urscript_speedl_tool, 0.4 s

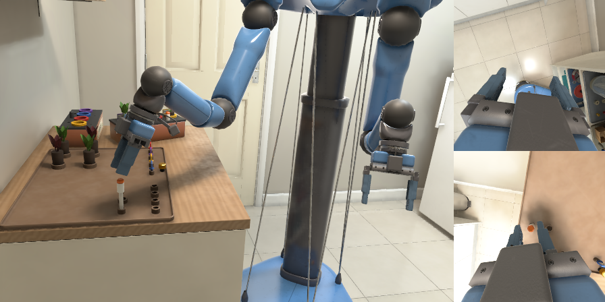R -239 362 883, -36 91 -22, -52 0 85, 33. L 420 418 873, -9 93 -36, -97 1 25, 94. Base. Camera 495, 2 33 94, 100 -5 0

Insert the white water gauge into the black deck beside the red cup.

speedl(in_tool([-0.016, 0.001, 0.031, 0.00, 0.00, 0.00]), a=5) # right
rq_move(165) # right
speedl(in_tool([0.000, 0.000, 0.000, 0.00, 0.00, 0.00]), a=5) # left
rq_move(0) # left
set_base([0.000, 0.000, 0.000])
